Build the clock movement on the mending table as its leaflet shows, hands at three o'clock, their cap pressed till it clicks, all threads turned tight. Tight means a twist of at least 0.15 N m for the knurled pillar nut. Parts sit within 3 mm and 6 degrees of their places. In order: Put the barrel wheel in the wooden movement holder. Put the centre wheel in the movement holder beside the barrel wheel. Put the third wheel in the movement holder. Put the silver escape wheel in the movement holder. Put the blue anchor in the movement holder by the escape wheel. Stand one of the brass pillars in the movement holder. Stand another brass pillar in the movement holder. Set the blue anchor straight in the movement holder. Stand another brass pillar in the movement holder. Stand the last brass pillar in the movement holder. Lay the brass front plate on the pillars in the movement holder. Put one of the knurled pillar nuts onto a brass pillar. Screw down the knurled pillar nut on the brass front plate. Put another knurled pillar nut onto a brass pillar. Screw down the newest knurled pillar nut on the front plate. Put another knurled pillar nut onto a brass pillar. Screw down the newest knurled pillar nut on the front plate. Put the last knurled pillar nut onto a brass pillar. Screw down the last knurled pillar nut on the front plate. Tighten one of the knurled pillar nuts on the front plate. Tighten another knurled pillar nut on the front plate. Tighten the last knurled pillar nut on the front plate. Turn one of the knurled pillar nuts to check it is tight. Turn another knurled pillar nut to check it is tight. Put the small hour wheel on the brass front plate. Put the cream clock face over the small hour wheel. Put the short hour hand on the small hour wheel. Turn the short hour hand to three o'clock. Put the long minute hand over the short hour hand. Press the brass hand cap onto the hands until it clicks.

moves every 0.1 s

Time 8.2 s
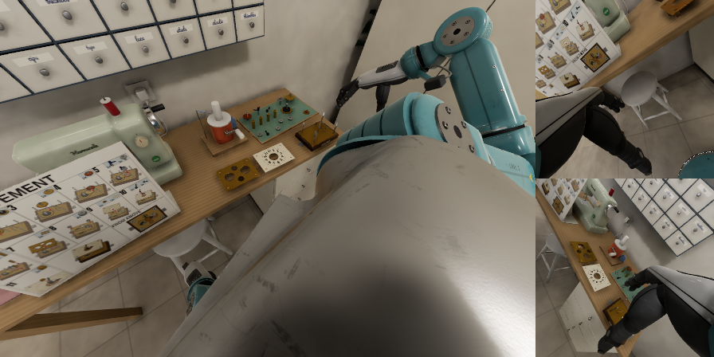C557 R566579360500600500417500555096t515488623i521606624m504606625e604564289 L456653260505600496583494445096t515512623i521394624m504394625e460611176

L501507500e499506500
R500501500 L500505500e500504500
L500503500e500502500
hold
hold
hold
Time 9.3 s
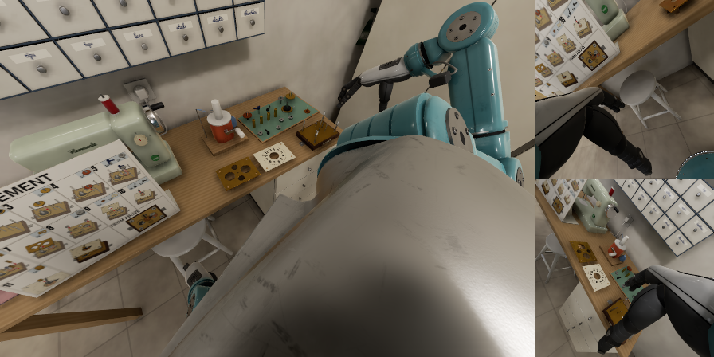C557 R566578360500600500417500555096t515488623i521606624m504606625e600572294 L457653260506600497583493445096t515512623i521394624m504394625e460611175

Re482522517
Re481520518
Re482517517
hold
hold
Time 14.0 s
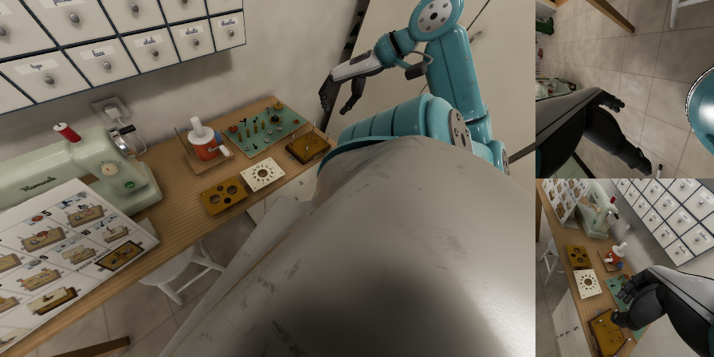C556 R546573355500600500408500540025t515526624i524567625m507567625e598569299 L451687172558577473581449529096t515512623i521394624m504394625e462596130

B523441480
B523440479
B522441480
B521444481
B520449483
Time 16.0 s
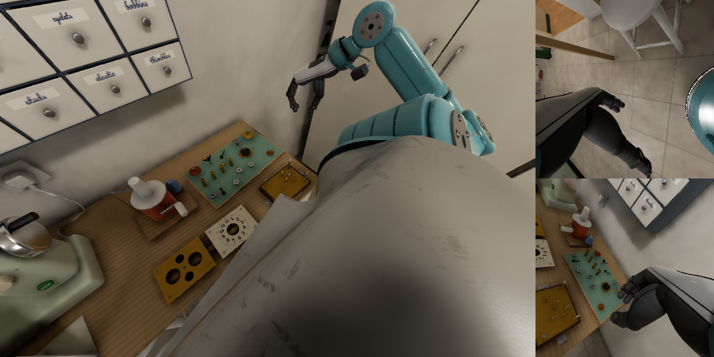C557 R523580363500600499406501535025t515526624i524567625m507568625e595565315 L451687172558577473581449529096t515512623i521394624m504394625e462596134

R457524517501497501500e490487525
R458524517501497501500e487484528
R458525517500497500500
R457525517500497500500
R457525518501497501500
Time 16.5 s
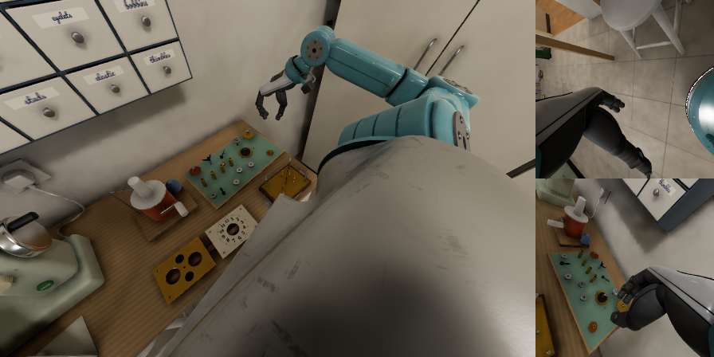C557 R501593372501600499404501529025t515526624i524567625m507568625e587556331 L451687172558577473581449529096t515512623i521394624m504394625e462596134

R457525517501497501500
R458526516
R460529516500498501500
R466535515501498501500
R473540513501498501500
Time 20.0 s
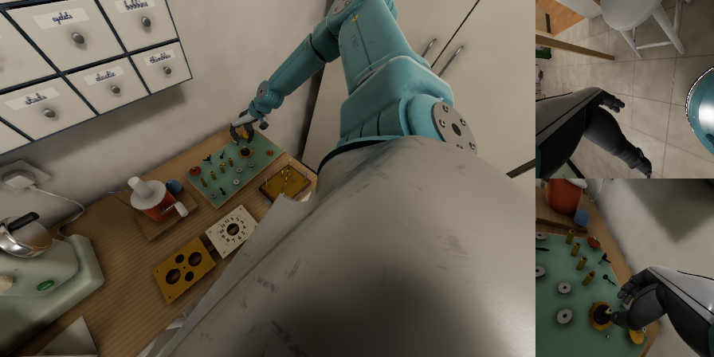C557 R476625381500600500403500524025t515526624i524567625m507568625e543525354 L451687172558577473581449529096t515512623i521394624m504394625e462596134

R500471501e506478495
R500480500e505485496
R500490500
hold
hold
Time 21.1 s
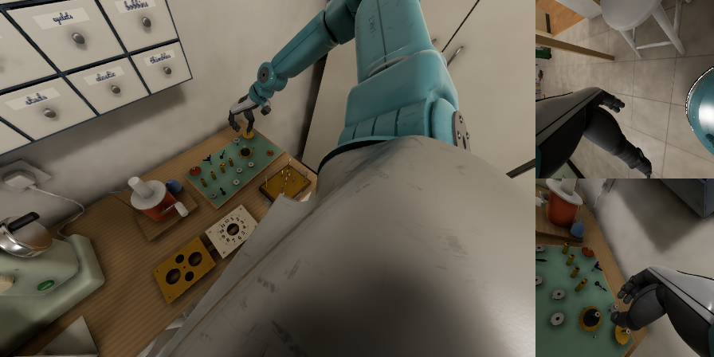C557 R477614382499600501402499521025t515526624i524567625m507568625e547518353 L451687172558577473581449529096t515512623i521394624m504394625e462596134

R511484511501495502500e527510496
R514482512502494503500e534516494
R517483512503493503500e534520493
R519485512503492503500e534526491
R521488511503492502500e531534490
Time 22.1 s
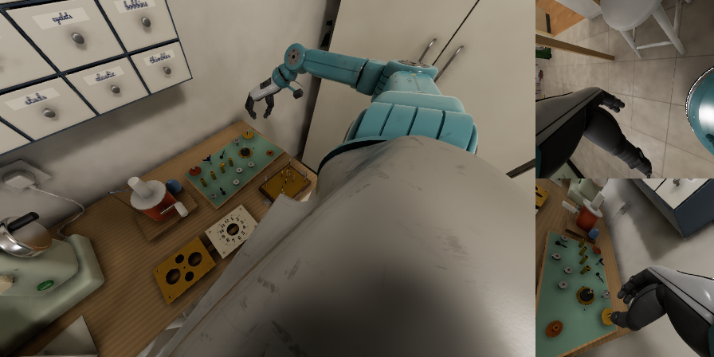C557 R493607391492599508400492495025t515526624i524567625m507568625e572552344 L451687172558577473581449529096t515512623i521394624m504394625e462596134

R495515496499493497500e480551492
R488516493499493497500e472547493
R483515490498492497500e467541494
R479511488498492496500e463534495
R477508488498493496500e462528496
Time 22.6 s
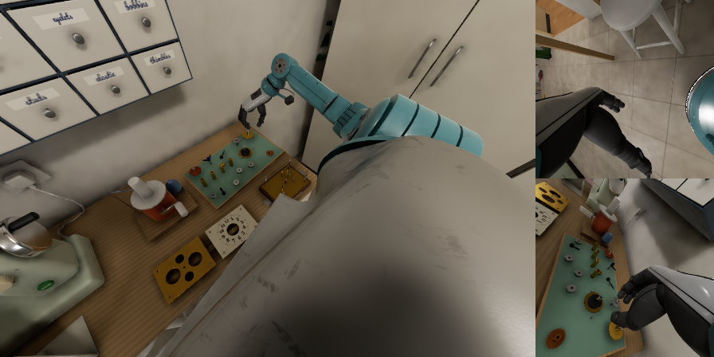C557 R486614387496600504402496482025t515526624i524567625m507568625e557576340 L451688172558577473581449529096t515512623i521394624m504394625e462596134

R477505488497494497500e464521496
R480503488497494498500e469515497
R483500490498495498500e475510497
R487499493499496498500e481506498
R492499496e489503499
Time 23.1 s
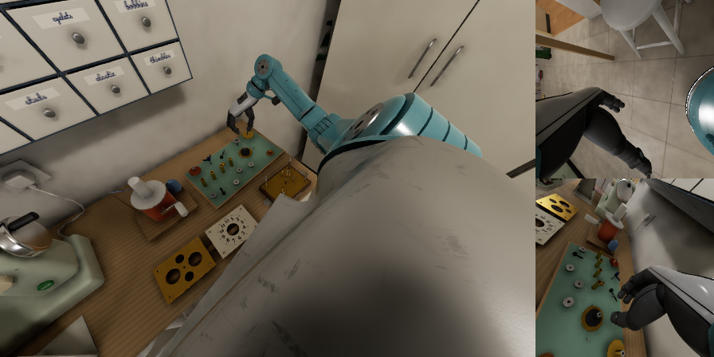C557 R476615381500600500404500472025t515526624i524567625m507568625e542583338 L451687172558577473581449529096t515512623i521394624m504394625e462596134

hold
hold
hold
R500507500
R500515500
R501526500
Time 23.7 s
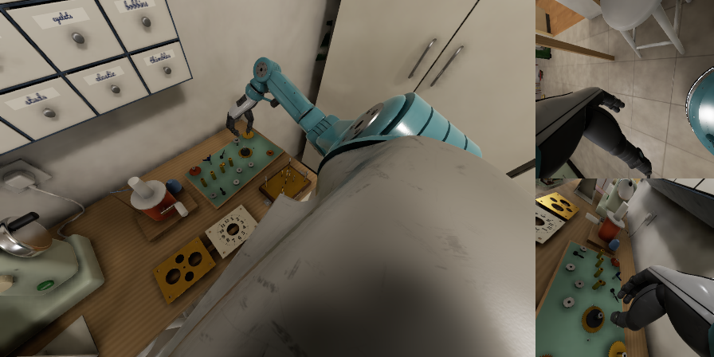C557 R476618381500600500404500472025t515526624i524567625m507568625e541585338 L451687172558577473581449529096t515512623i521394624m504394625e462596134

R501532500
R500530500
R500521500
R500510500
hold
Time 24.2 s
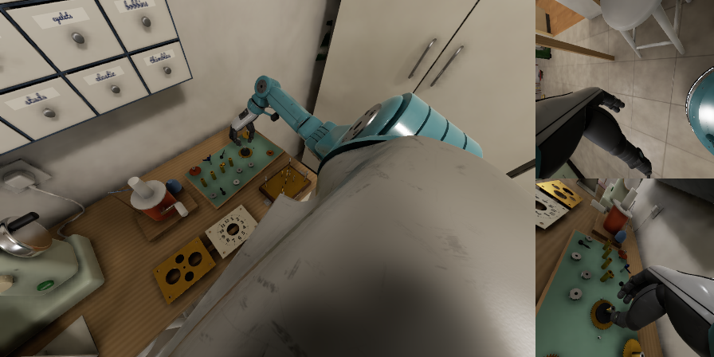C557 R476630381500600500404500472025t515526624i524567625m507568625e540587335 L451687172558577473581449529096t515512623i521394624m504394625e462596134

hold
hold
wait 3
R499508501
R499516501
R500518500
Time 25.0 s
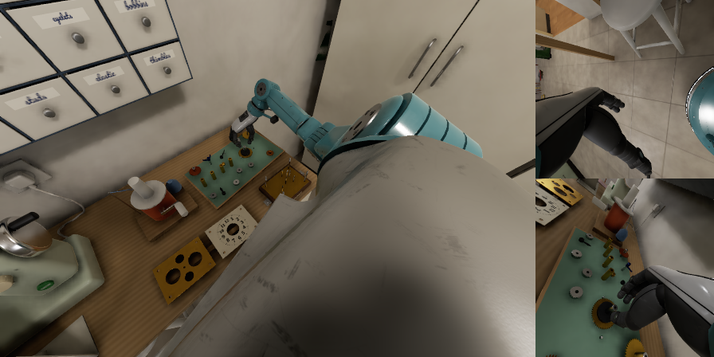C557 R476633381500600500404500472025t515526624i524567625m507568625e539588335 L451687172558577473581449529096t515512623i521394624m504394625e462596134

R500515500
R500509500
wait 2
R500500500
Rt500503500i500499500m500498500
Rt500506500i500496500m500496500
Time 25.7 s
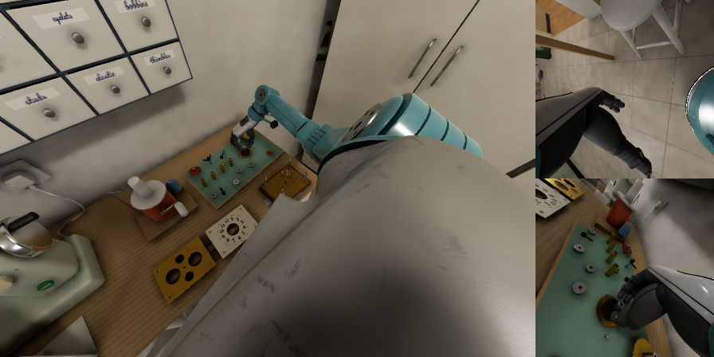C557 R476637381500600500404500472024t515528624i524567625m507567625e539589334 L451687172558577473581449529096t515512623i521394624m504394625e462596134

hold
Rt500505500i500496500m500496500
Rt500504500i500496500m500496500
Rt500504500i500496500m500496500
Rt499504500i500496500m500496500
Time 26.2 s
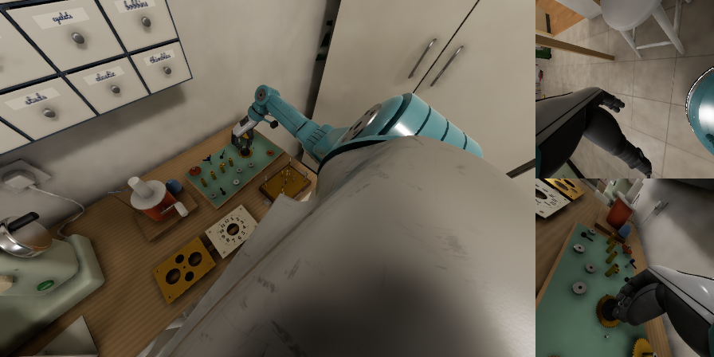C557 R476637381500600500404500472010t516535624i524560625m507560625e539589334 L451687172558577473581449529096t515512623i521394624m504394625e462596134

Rt499504500i500496500m500496500
Rt500505500i500496500m500496500
Rt500500499i500497500m500496500
Rt500499500i500501500m500496501
Rt501505498i499498499m500499499
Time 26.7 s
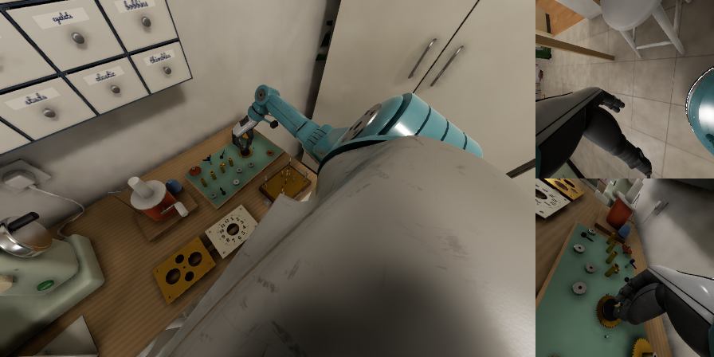C557 R476637381500600500404500472006t515535625i524558625m507556626e539589334 L451687172558577473581449529096t515512623i521394624m504394625e462596134

Rt501512497i499496499m500499499
Ri499495499m500499498
Rm499497498
Ri499494498
hold
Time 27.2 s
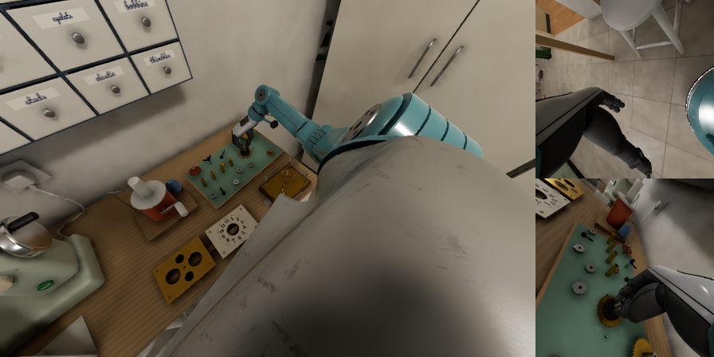C557 R476637381500600500404500472002t515540624i524558626m506556625e539589334 L451687172558577473581449529096t515512623i521394624m504394625e462596134

hold
R501487499
R503475497499499500500t501509497i499494498m500496499
R510470488499497501500
R517471477500496501500i498493498
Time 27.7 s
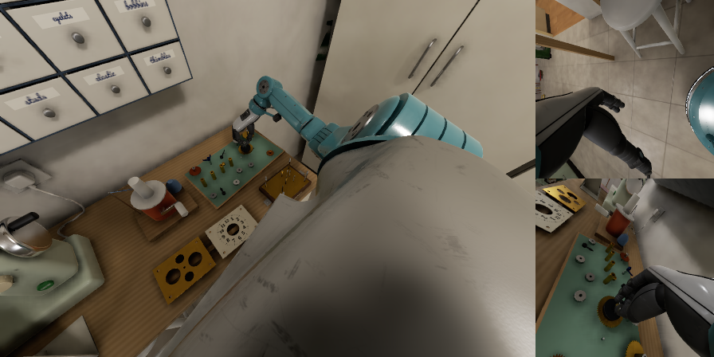C557 R478628377499600500405499469001t515540624i525557626m506555624e543588334 L451687172558577473581449529096t515512623i521394624m504394625e462596134

R524474468500494501500t501511496i498492497
R528478464499493501500m500497498e532506484
R529481462499492501500t502512496i498491496
R529481461499492501500
R529480461498492500500t502511496
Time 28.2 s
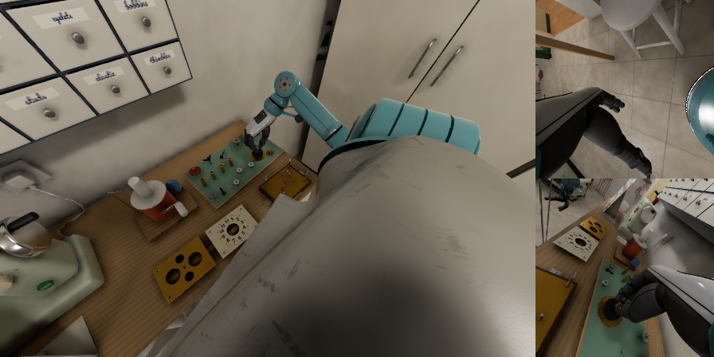C557 R493616358498600500410498457000t514541624i524557625m506554624e560590326 L451687172558577473581449529096t515512623i521394624m504394625e462596134

R529480462498492500500
R529481462499492501500e533493483
R529481461499493501500e535490482
R528481462499493501500e535485483
R526483465498493500500e529488482
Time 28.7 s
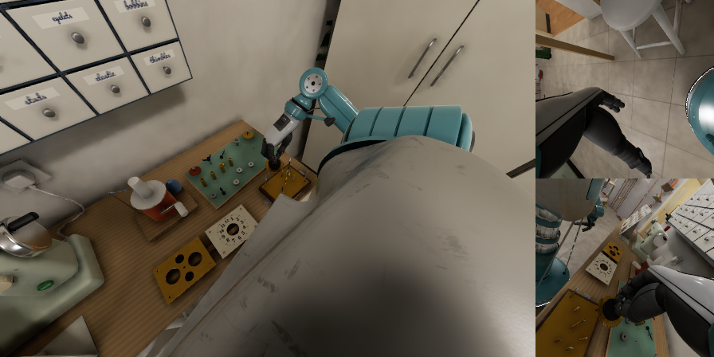C557 R508606339496600499416496446000t514541624i524557625m506554624e577587316 L451687172558577473581449529096t515512623i521394624m504394625e462596134

R522491471498494500500e524490482
R517501478499495501500e520491483
R509510487e513495487
R504514495
R501510499
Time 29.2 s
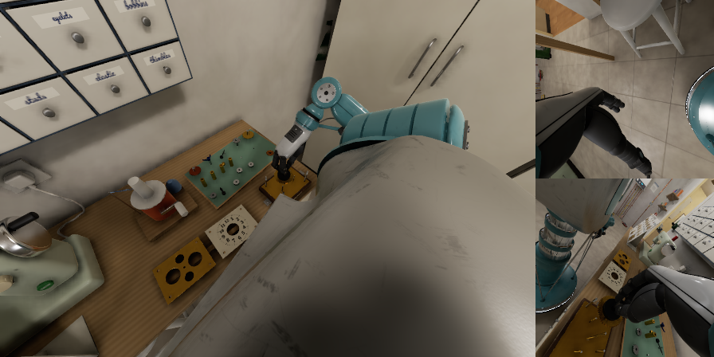C557 R514608330496600498419495441000t514541624i524557625m506554624e586584308 L451687172558577473581449529096t515512623i521394624m504394625e462596134

R500504500
hold
hold
hold
hold
hold
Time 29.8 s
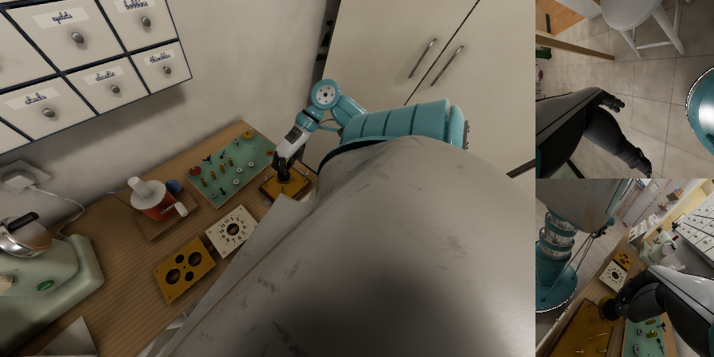C557 R514609330496600497419495441000t514541624i524557625m506554624e586584308 L451687172558577473581449529096t515512623i521394624m504394625e462596134

R501503502497500499500t503511497i497490497m500498500
R501508503495500499500
R501518503
R500526501499500500500
R500526499
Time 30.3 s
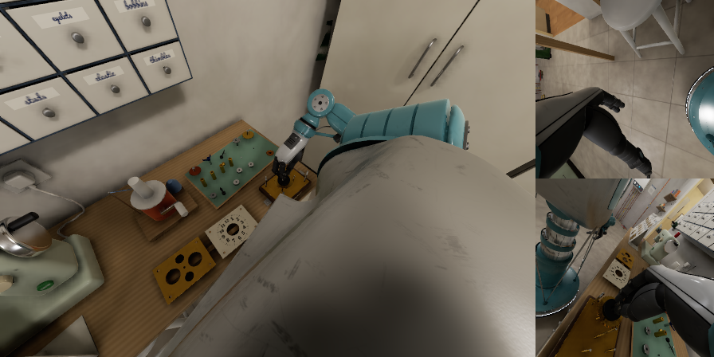C557 R514618331497600492419493441000t515541624i524558626m506554625e585585307 L451687172558577473581449529096t515512623i521394624m504394625e462596134

R500520500
R500511500
R500503500
hold
hold
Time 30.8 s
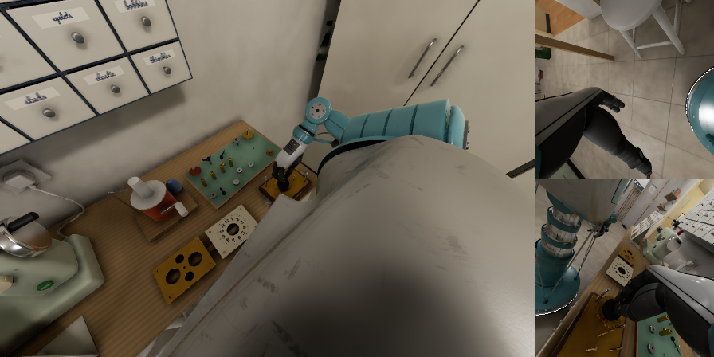C557 R515622331497600493419493441000t515541624i524558626m506554625e585586306 L451687172558577473581449529096t515512623i521394624m504394625e462596134

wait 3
R500501500
R500502500
R500502500500500501500
R500503500
R500504500t502510496i498489495
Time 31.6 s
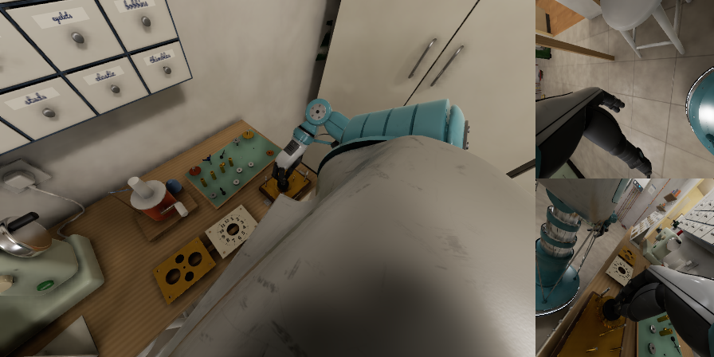C557 R515623331496600493419493441000t515541624i524558626m506554625e585586305 L451687172558577473581449529096t515512623i521394624m504394625e462596134

R500504500
R500503500
hold
hold
hold
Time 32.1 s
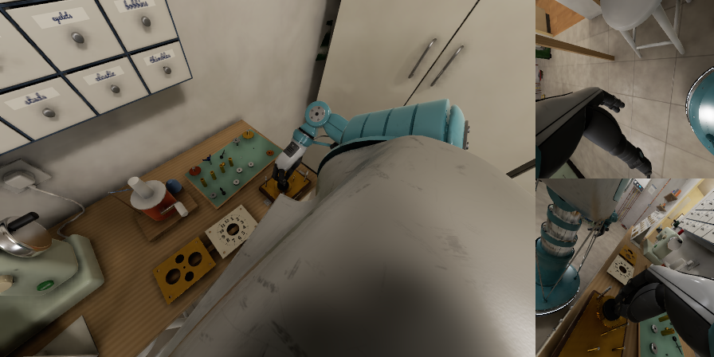C557 R515624331496600493419493441000t514540624i524556625m506554625e585587305 L451687172558577473581449529096t515512623i521394624m504394625e462596134

R500509500
R500519499
R500521499501500500500
R500517500
R500510500
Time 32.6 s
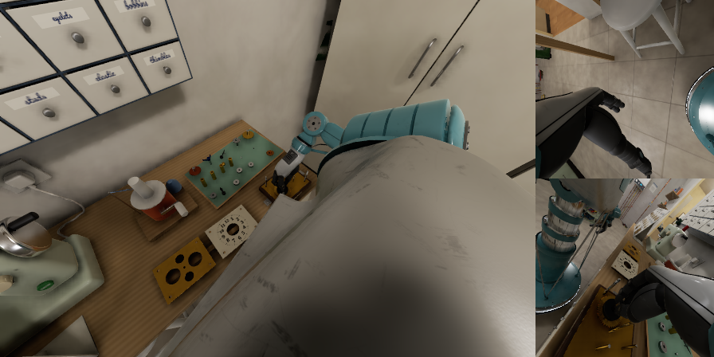C557 R515633331496600493419493441000t514540624i524556625m506554625e584588303 L451687172558577473581449529096t515512623i521394624m504394625e462596134

hold
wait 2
R500500500t501505498i499495498m500499499
Rt501500500i500499500m500499500
Rt500499500i500501500m500501500
Rt500498500i500502500m500502500
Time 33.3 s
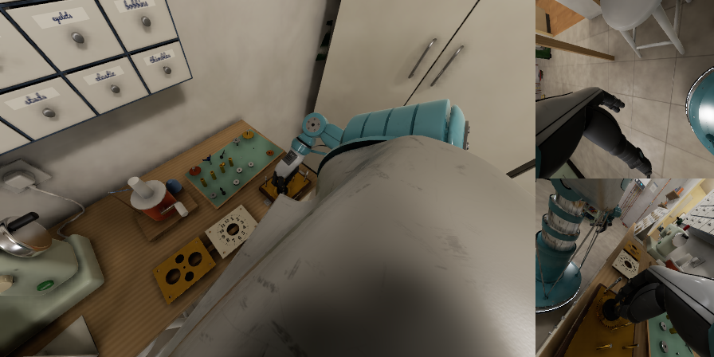C557 R514633331496600494419493441002t514539624i525558626m506554625e584589302 L451687172558577473581449529096t515512623i521394624m504394625e462596134

Rt500498500i499502500m500503500
Rt500497500i499502500m500504500
Rt500493500i500506499m500509500
Rt501493500i500507499m501509500
Rm501506501
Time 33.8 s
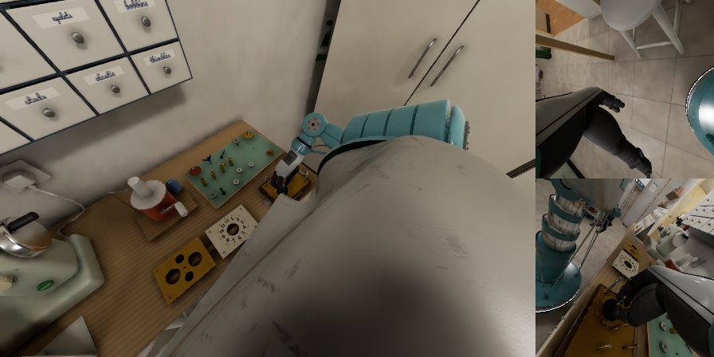C557 R514633331496600494419493441015t514533624i524564625m506563624e584589302 L451687172558577473581449529096t515512623i521394624m504394625e462596134

Ri500501501m501501501
R500493500i500498501
R500480500
R499467502
R498457505500501500500
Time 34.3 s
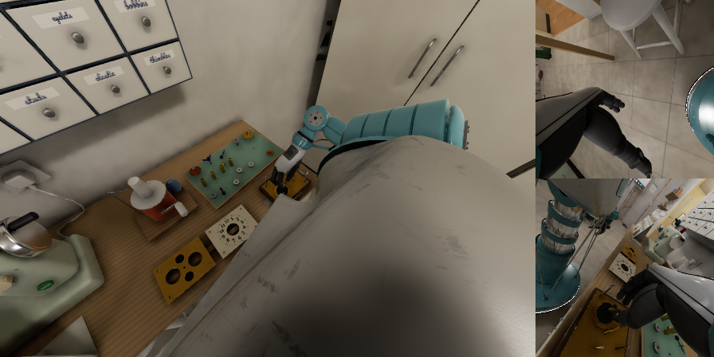C557 R514625331496600494419493441019t515530624i524564626m507564625e585587304 L451687172558577473581449529096t515512623i521394624m504394625e462596134

R494455513500505499500
R488460524500509499500
R482473535500512499500
R479488543500514499500
R477500546501515499500
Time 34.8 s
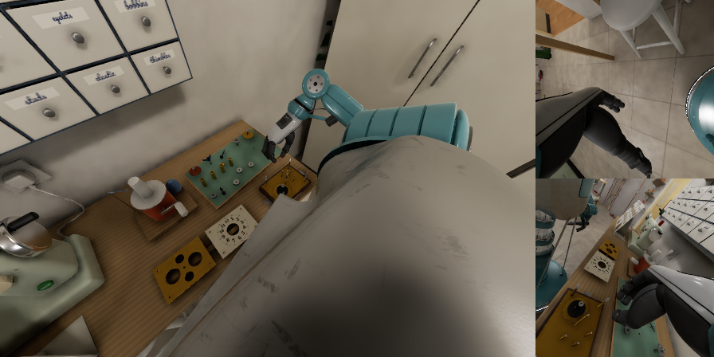C557 R507609345497600494411495456019t515530624i524564626m507564625e581582319 L451687172558577473581449529096t515512623i521394624m504394625e462596134

R477508547502515499500
R477512547502516499500e478499521
R477512547501516500500
R477512546501516500500
R477513546502516499500
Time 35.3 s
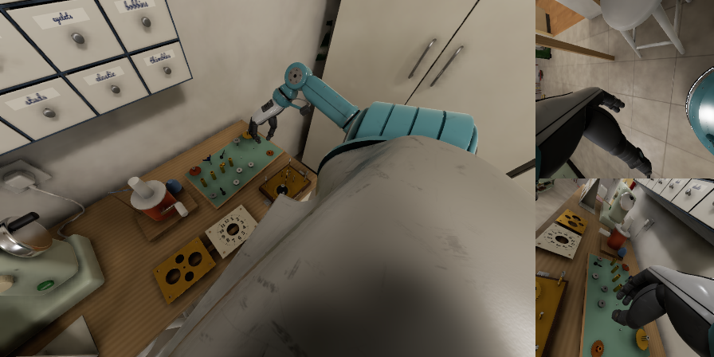C557 R495614370498600496402497482019t515530624i524564626m507564625e569580331 L451687172558577473581449529096t515512623i521394624m504394625e462596134

R477513546502516499500
R477512547502515499500
R476512547502515499500
R476513546502516499500
R478516542502515499500
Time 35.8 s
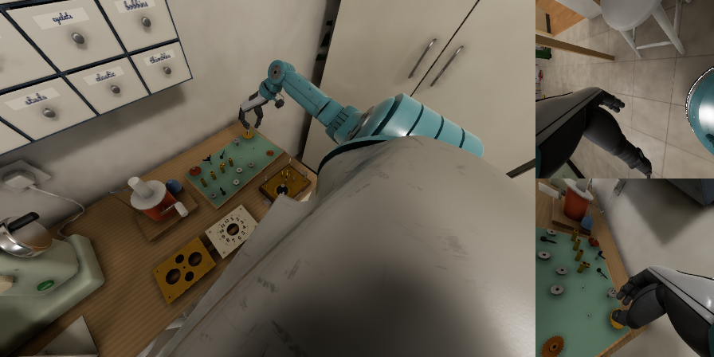C557 R483620395499600499401499511019t515530624i524564626m507564625e551578340 L451687172558577473581449529096t515512623i521394624m504394625e462596134

R482520535501512499500
R487523524501508499500
R493522512
R497517503
R499508500501500500500
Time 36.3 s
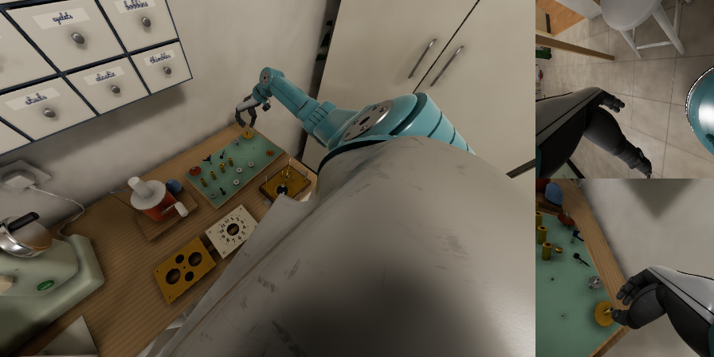C557 R477629406500600499403500523019t515530624i524564626m507564625e538578343 L451687172558577473581449529096t515512623i521394624m504394625e462596134

hold
hold
hold
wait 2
R500505500t500499500m500501500
R501509500
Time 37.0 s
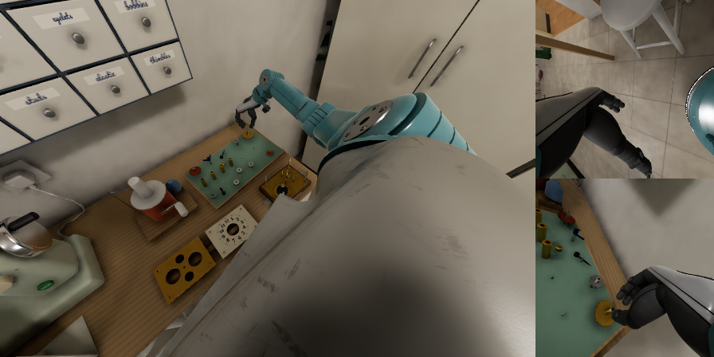C557 R477631406500600500403500523019t515530624i524564626m507564625e538578342 L451687172558577473581449529096t515512623i521394624m504394625e462596134

R500512500
R500513500t500499500
R500513500
R500512500
R500507500
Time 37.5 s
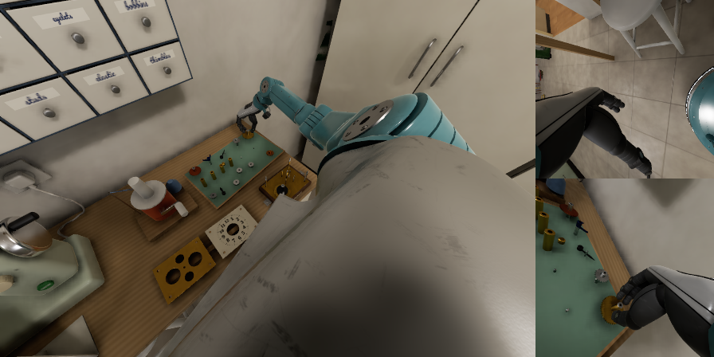C557 R477637406500600500403500523020t515529624i524564626m507565625e535580342 L451687172558577473581449529096t515512623i521394624m504394625e462596134

hold
hold
Rt500502500i500496500m500497500
Rt500505500i500494500m500495500
Ri500494500m500495500
Rt500504500i500494500m500495500
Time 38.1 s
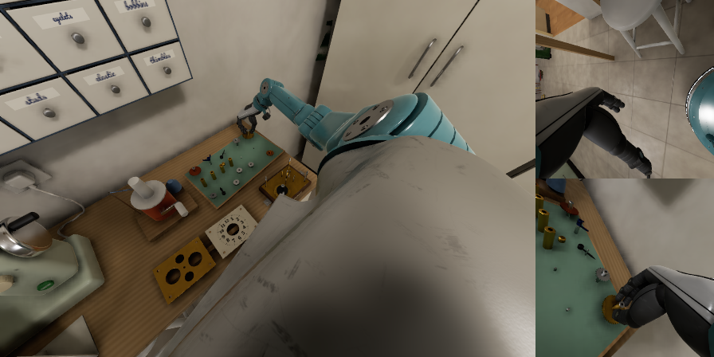C557 R477638406500600500403500523014t515531624i524560626m507562625e535580342 L451687172558577473581449529096t515512623i521394624m504394625e462596134

Rt500504500i500494500m500495500
Rt500504500i500494500m500495500
Rt500504500i499494499m500494500
Rt500499500i499498499m500494500
Rt501503499i499496499m500499499
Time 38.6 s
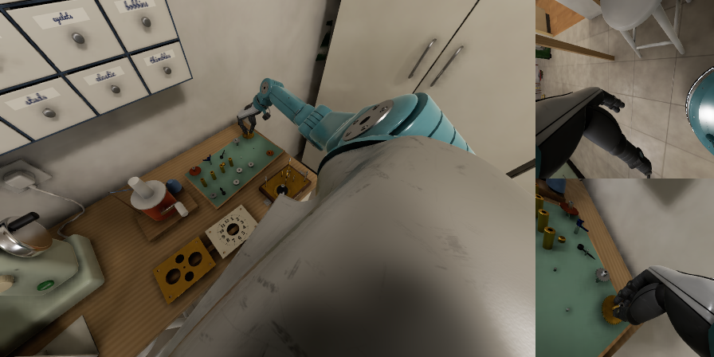C557 R477638406500600500403500523004t515535625i524554626m507555626e535580342 L451687172558577473581449529096t515512623i521394624m504394625e462596134

Rt501509497i499495498m499498497
Rt501511497i499493498m499498497
Rm499496498
Ri498494498
hold
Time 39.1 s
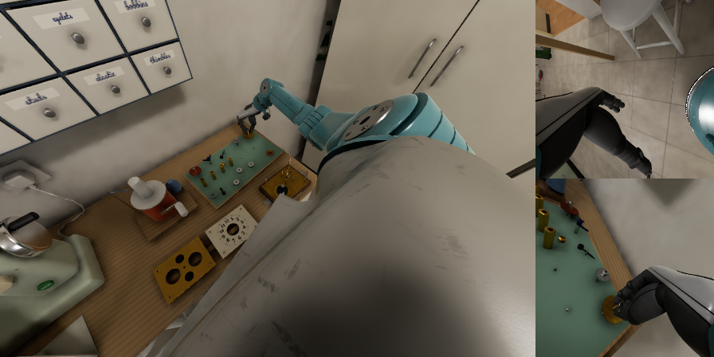C557 R477638406500600500403500523001t515537624i525553626m506554625e535580342 L451687172558577473581449529096t515512623i521394624m504394625e462596134

hold
R500487500
R501473498
R507467490500499501500
R513469480500498501500
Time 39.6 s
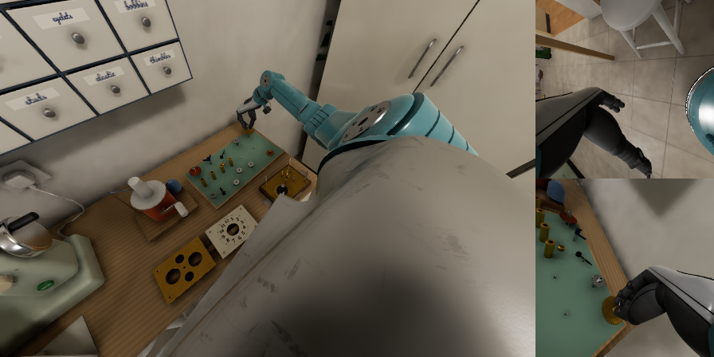C557 R478629404500600500403500523001t514537624i525553626m506554625e541579342 L451687172558577473581449529096t515512623i521394624m504394625e462596134

R520476468500496501500t502510497i498492497m500496498
R524482459500495501500t502512496m500495498
R526485455500495501500
R526485455499495501500i497492497e543502477
R526485456499495501500t503512496i497491497e537503475
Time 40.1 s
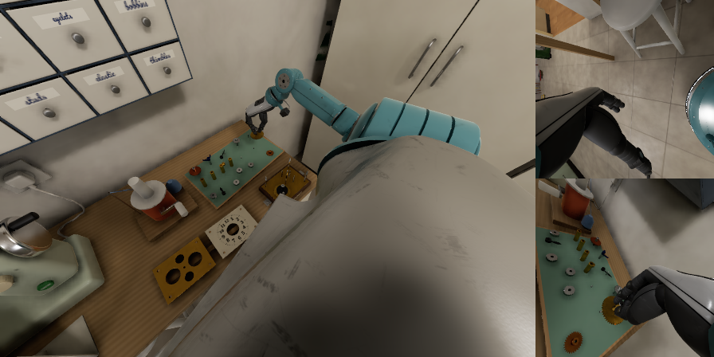C557 R491618384498600501401498515000t514538624i525553626m506553625e566580333 L451687172558577473581449529096t515512623i521394624m504394625e462596134

R526486456499495500500e534504472
R527486455499495500500
R527486456499495501500
R527485456499495501500
R527485456499495501500
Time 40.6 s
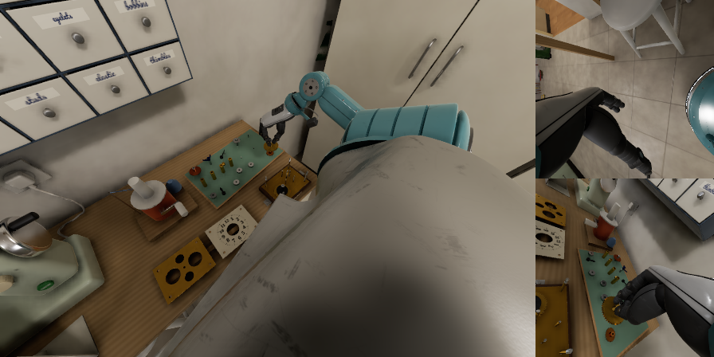C557 R505611360497600501400497506000t514539624i525553626m506553625e582582317 L451687172558577473581449529096t515512623i521394624m504394625e462596134

R526486456500495501500
R525488458500495500500
R521495465499496500500
R516504474499497500500
R510512485
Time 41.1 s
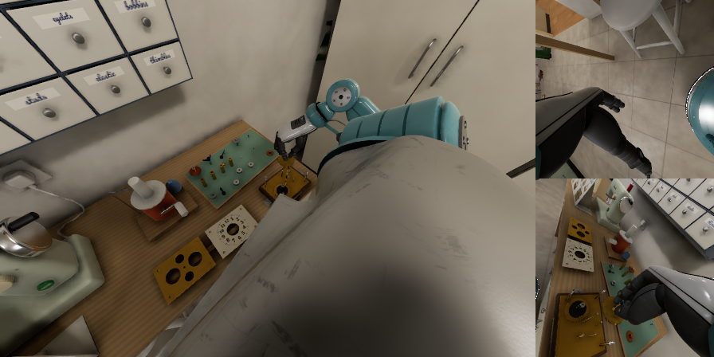C557 R516607340496600501400496498000t514539624i525553626m506553625e591584298 L451687172558577473581449529096t515512623i521394624m504394625e462596134

R505515493
R501511498t502509497i497492497
Rt502507498i497493498m500497499
hold
hold
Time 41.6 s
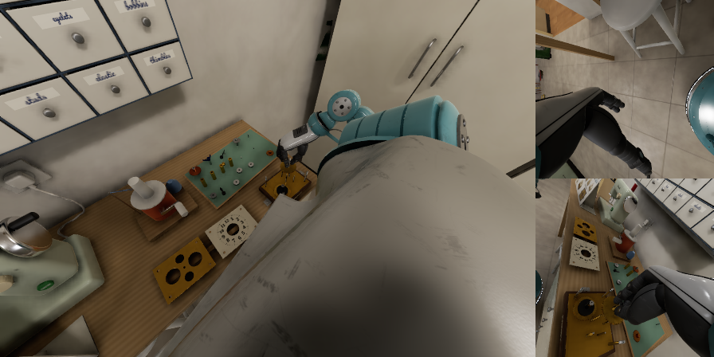C557 R518611339496600500400496498000t514538624i525554627m506553625e591585294 L451687172558577473581449529096t515512623i521394624m504394625e462596134

hold
hold
hold
R501501501497500503500
R502502501495500506500
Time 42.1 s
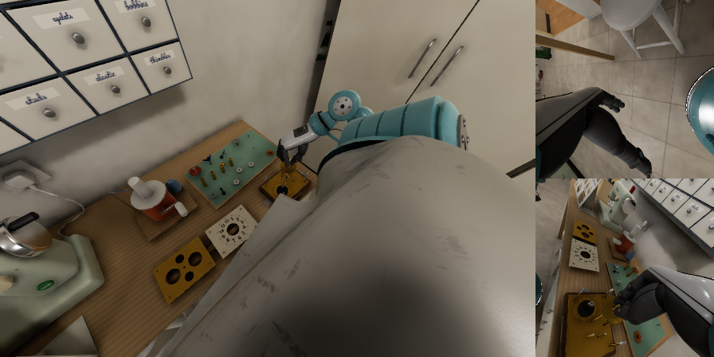C557 R518611339493600497400493498000t514538624i524553627m506553625e591585294 L451687172558577473581449529096t515512623i521394624m504394625e462596134

R501502501
hold
R500501500499500500500
R500502500
R500503500
